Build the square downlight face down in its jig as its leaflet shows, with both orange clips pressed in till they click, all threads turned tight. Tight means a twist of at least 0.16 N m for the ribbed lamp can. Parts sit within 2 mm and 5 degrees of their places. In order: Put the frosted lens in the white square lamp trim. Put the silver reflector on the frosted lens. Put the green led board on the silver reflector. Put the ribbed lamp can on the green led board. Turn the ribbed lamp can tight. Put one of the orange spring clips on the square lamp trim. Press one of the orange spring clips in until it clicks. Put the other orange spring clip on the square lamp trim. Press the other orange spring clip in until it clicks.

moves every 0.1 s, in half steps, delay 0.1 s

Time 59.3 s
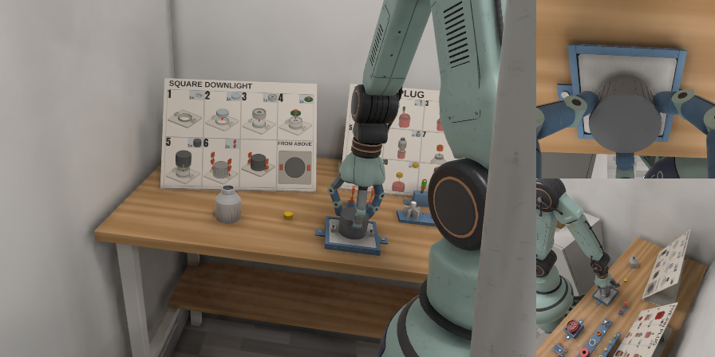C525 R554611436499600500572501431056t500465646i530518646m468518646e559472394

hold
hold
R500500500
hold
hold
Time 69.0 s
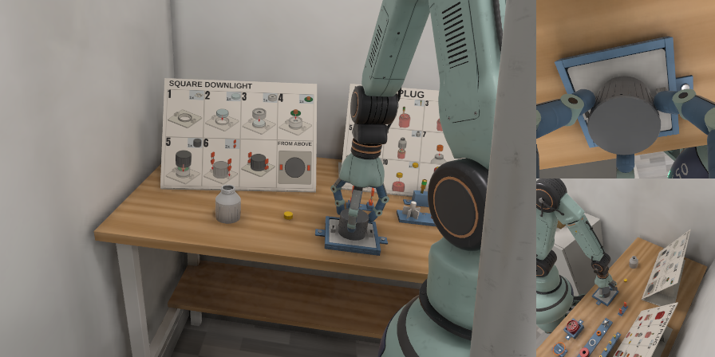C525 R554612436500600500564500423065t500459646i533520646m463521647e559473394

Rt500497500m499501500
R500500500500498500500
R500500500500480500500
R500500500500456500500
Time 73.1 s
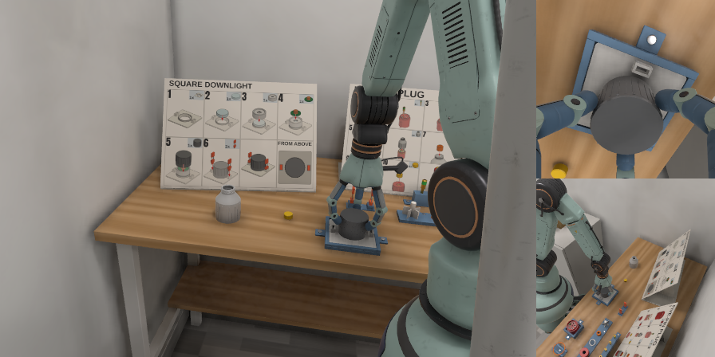C525 R554612436500600500469500405058t500465647i532518647m467519647e559473394

Rt500504499i493496498m508496498
Rt500509497i487492495m515492495
Rt500514495i482490493m519489493
R502500500500508500500t500513496
R502500500500530500500m518490494
R500502500500558500500
R500502500500584500500
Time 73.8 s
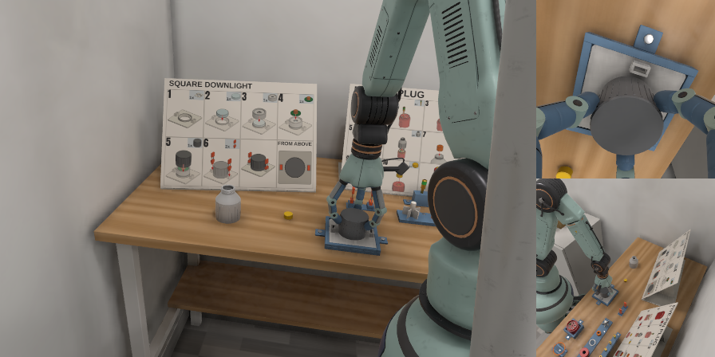C525 R554612436500600500460500408056t500466646i531518646m468518646e559473394

R500500500500600500500
R500500500500606500500
R500500500500602500500
R500500500500580500500
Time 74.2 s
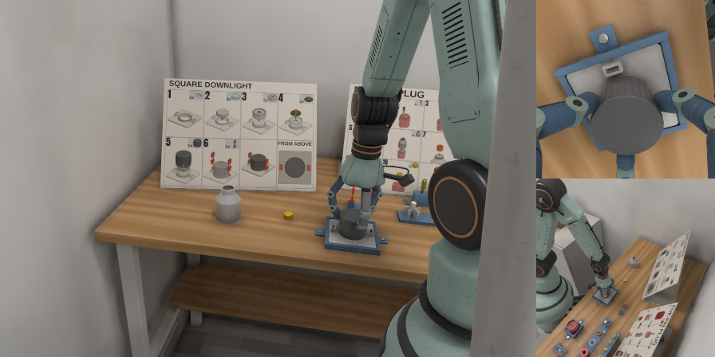C525 R554612436500600500410500456056t500466646i531518646m468519646e559473394

R500500500500562500500
R500500500500552500500
R500500502500544500500
R500500502500542500500
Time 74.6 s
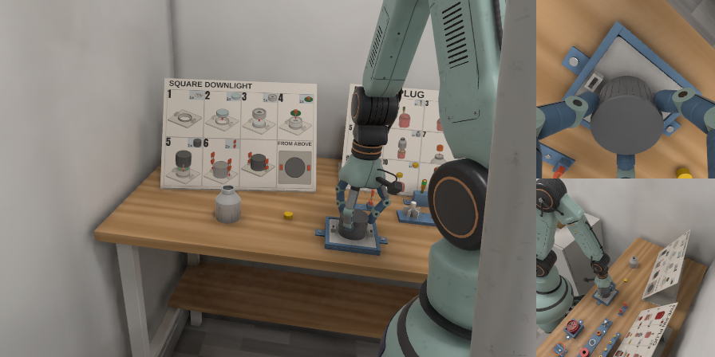C525 R554612436500600500400500510056t500466646i532518646m468519646e559473394

R500500500500540500500
R500500500500540500500i482492494m516490494
R500500502500542500500
R500500502500542500500
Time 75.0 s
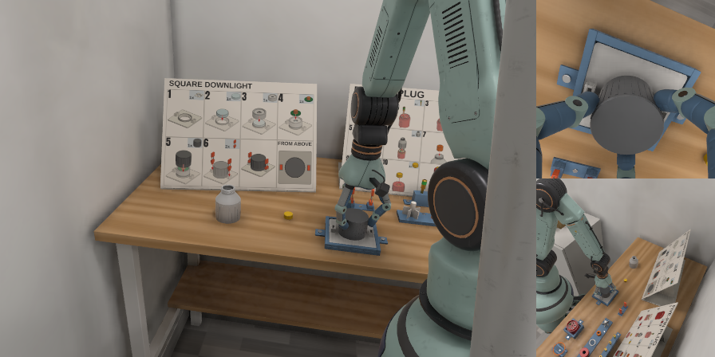C525 R554612435500600500408500540056t500466646i532517646m469519646e559473394

R500500502500542500500
R500500502500542500500i480493494m515488495
R500500502500536500500
R500500500500490500500
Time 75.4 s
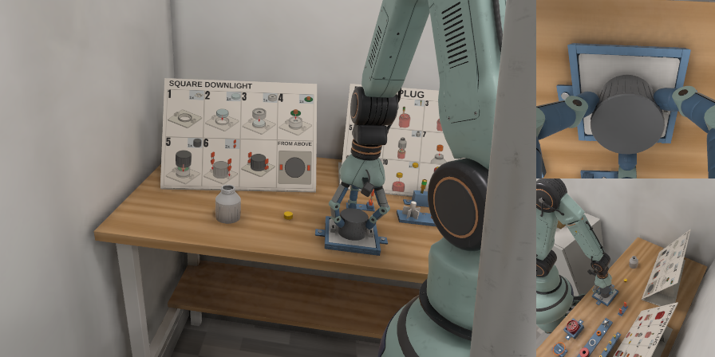C525 R554612435500600500424500566056t500465646i533517646m470519646e559473394

Ri479495494m513487495
hold
Ri482491494m517491494
hold
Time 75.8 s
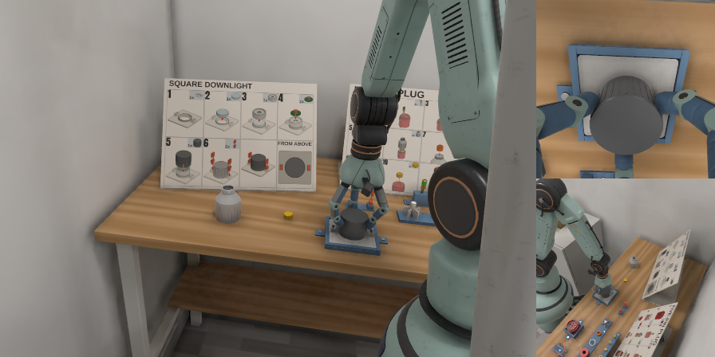C525 R554612435500600500420500559056t500466646i531519646m467517646e559473394

R502500502500506500500
R500500502500526500500
R500500502500540500500
R500500502500528500500
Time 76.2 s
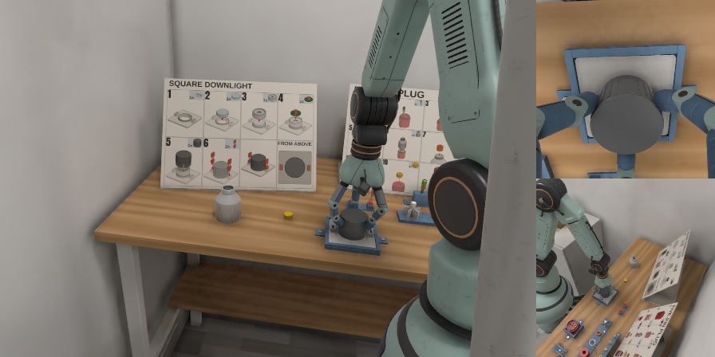C525 R554612435500600500430500572056t500465646i533517646m470519646e559473394

hold
R500500500i480495494m514488495
hold
Rt500509498i487496497m509492497
Rt500502500i497499500m502498500
Rt500498500i501501500m499501500
Rt500496500i503502500m497502500
R500502500t500494500i504503500m495502500
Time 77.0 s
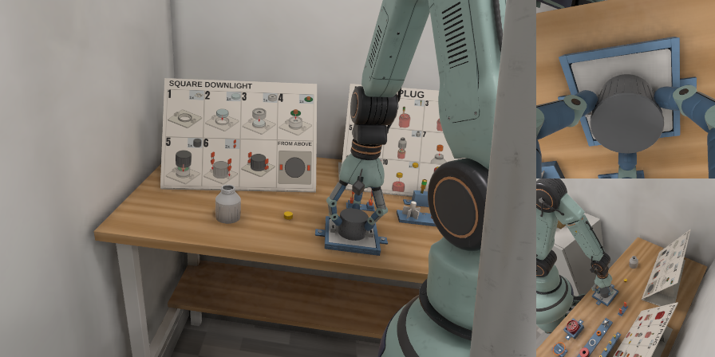C525 R554612436500600500433500574060t500463646i535517646m469521646e559473394

Rt500495500i503504500m495501500
Ri501503500
hold
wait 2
R500498500
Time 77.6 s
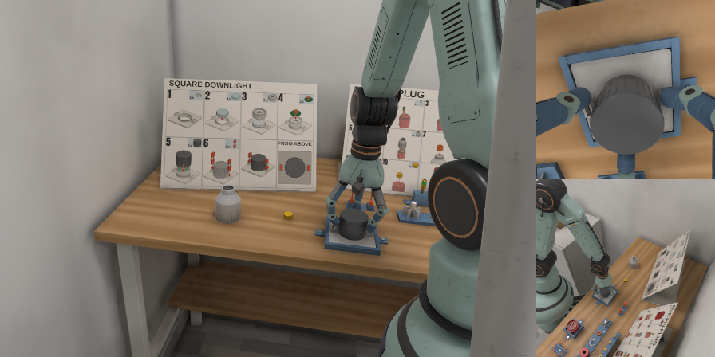C525 R554612436500600500433500575069t500458646i537521646m464521646e559473395

R500496500
R500494500
R500488500
R500478500
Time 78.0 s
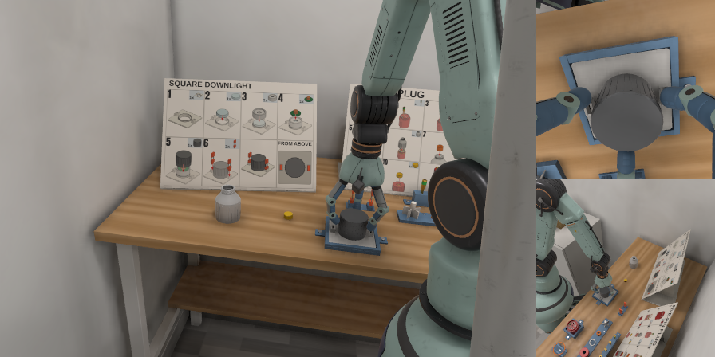C525 R554611436500600500433500575069t500458646i537521646m464521646e559472393

R500464500
R500458500
R500462500
R500472500
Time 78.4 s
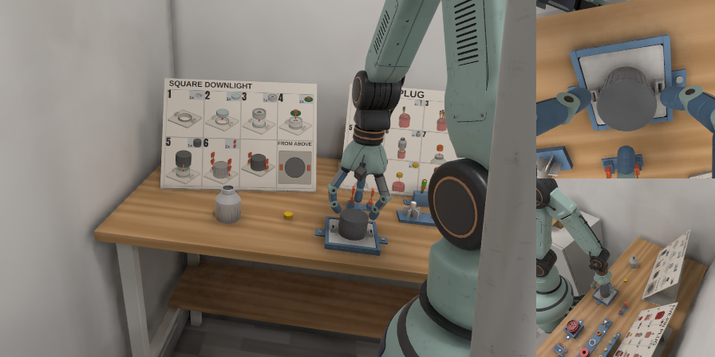C525 R554602435500600500433500575069t500458646i537521646m464521646e561469385

R500486500
hold
hold
R502488502t500508500i493496500m507496500
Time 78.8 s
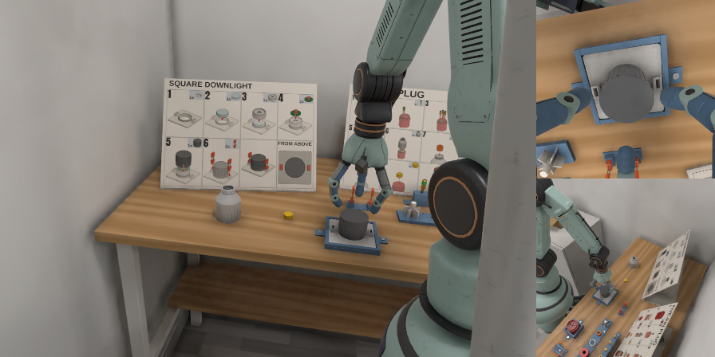C525 R554601436500600500433500575069t500458646i537521646m464521646e562469383

R504478509t500512500i490494500m510494500
R514476528500496500500t500512500i490494500m510494500
R526480549500492500500t500512500i489494500m510494500
R537488570500492500500t500512500i490494500m510494500
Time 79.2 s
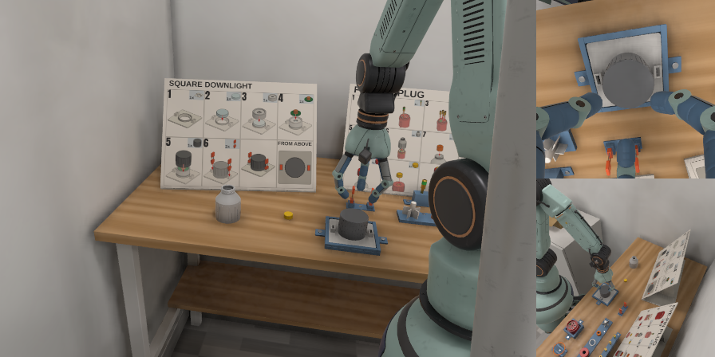C525 R557596441500600500431500573044t500471647i527515647m474515646e562469383

R545494582500490500500t500510500i490495500m509494500
R546500586500490498500t500504498i495497498m505497498
R546502586502490498500t500502500i496498500m503498500
R540506577502490500500t500504499i496498498m504498498
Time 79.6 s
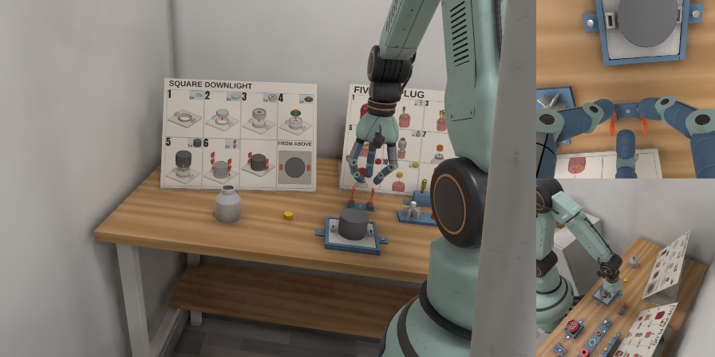C525 R567595460500600500426500567025t500480646i518510646m482510645e564473397

R535512563500490500500t500509497i490495496m509494496
R524522547t500501500i498499500m502499500
R514528528502496498500t500503499i494496498m506497498
R508522512t500495502i505502503m496503503
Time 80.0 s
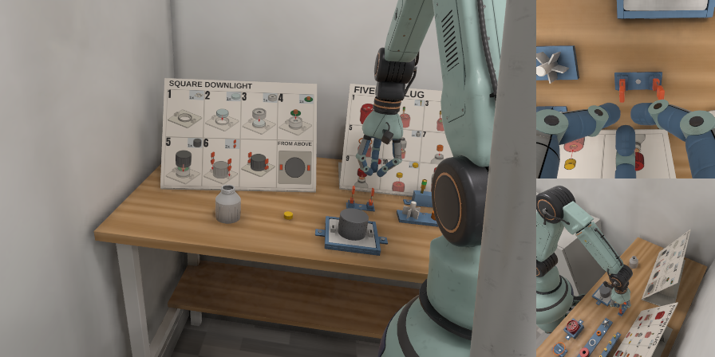C525 R573600471500600499423500563014t500484645i513507645m487507644e566478408

R502512502i504502502
R500508500t500496502
hold
hold
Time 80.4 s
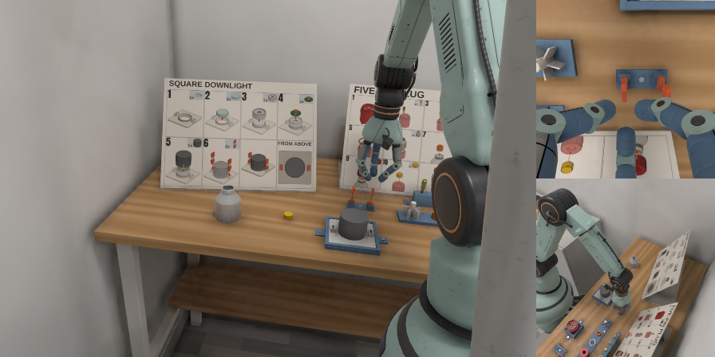C525 R573602471500600500422500563022t500481647i516509646m484510646e566478409

hold
R499510496
R499524494
R499532496
R498534498
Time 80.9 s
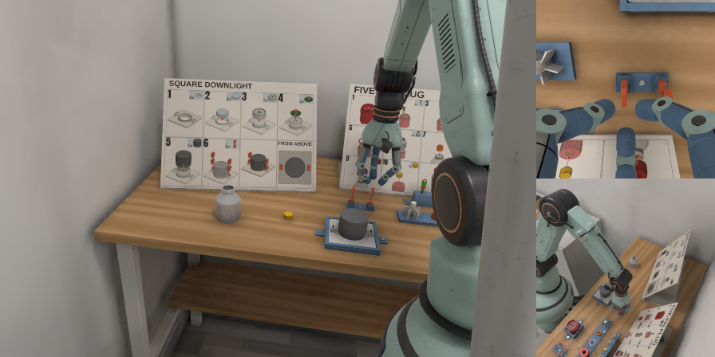C525 R573605470500600500422500563022t500481647i516509646m484510646e565480411

R500526500
R500514500
R500506500
hold
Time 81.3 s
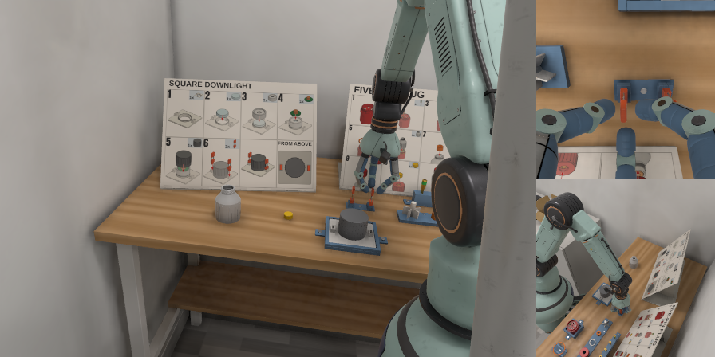C525 R573610470500600500422500563022t500481647i516509646m484510646e565481413

hold
hold
Rt500506500i496498500m504497500
hold
Rt500506500i496498500
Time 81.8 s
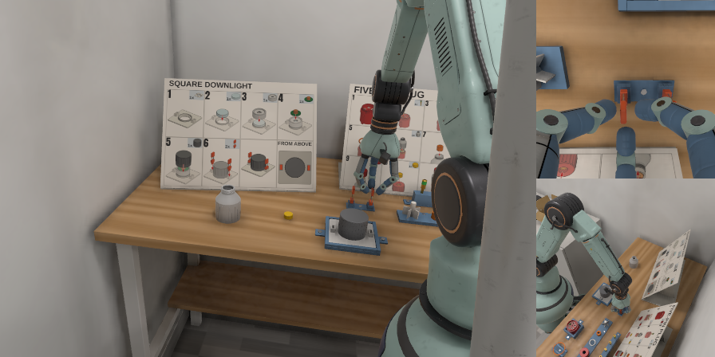C525 R573610470500600500422500563016t500485647i514508647m486508647e565481414

Rt500506500i496498500m504497500
Rt500506500i496498500m504498500
Rt500506500i496498500m504498500
Rt500501500i499499500m501500500
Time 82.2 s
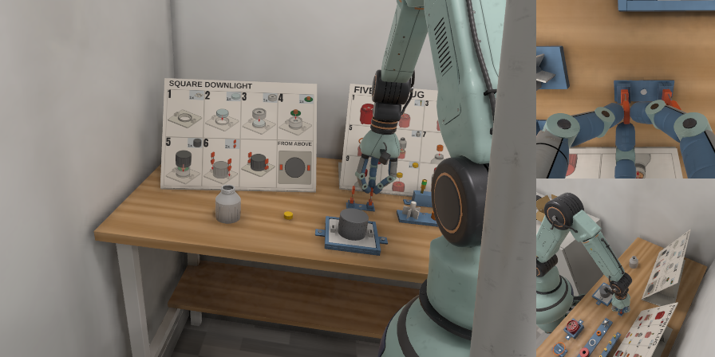C525 R573610470500600500422500563007t500490648i511507647m490506647e565481414

Rt500505497i493496496m507496496
Rt500510494i487492492m513492492
Rt500514492i483490489m516490489
R500498500
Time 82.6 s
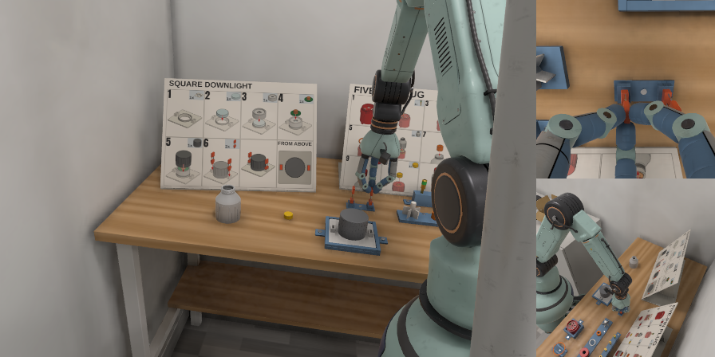C525 R573610470500600500422500563004t500492646i510506646m491505646e565481414

R500494500t500512493i485491490
R500490500m514492491
R500484500
R500472498
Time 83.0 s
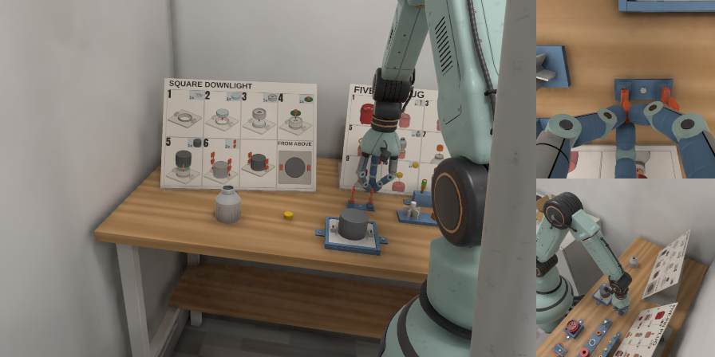C525 R573608470500600500422500563003t500492646i509506646m492505646e565480412

R500454498
R496440483
R489434458
R485446433
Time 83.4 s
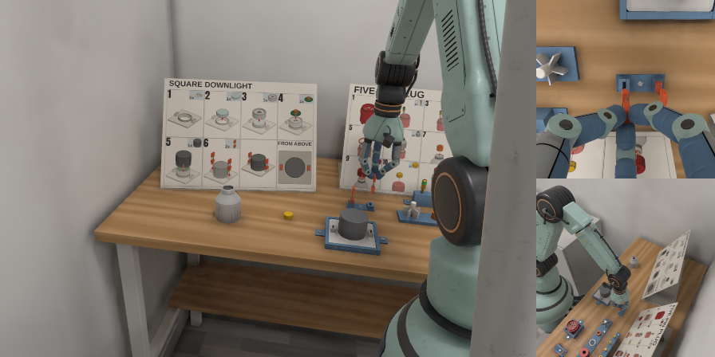C525 R572596466500600501422500563003t500492646i509506646m492505646e565474401

R481468414
R477490402
R477504402
R479518411
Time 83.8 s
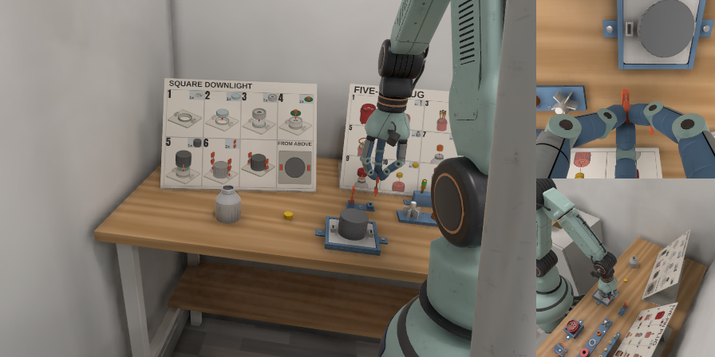C525 R567592446500600501422500563003t500492646i509506646m492505646e564469383

R483534430
R489544457
R497546479
R499536496
